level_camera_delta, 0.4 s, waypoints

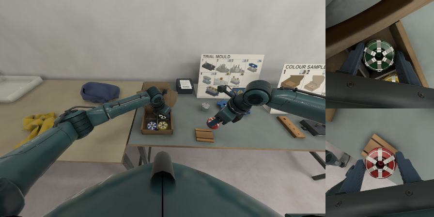R 238 400 309, -22 95 23, 74 0 68, 56. L 6 502 431, 21 94 25, 77 0 -64, 55. Base. Head 0 46. Camera 535, 0 72 70, 100 0 0

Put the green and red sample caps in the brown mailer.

R500500500500500500496 L500504500500500500496 B500500500
